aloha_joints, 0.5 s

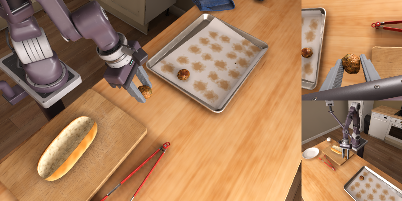R joints 23 1 28 143 -137 -20 -51, 413 118 132, 32 27 -91, 31 -94 -17, 39. Camera 628 -176 635, -30 47 -83, 78 63 7
[0.408, 0.023, 0.485, 2.495, -2.392, -0.353, -0.886, 0.35]

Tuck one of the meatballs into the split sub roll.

[0.622, 0.012, 0.224, 2.388, -2.762, -0.640, -0.898, 0.35]
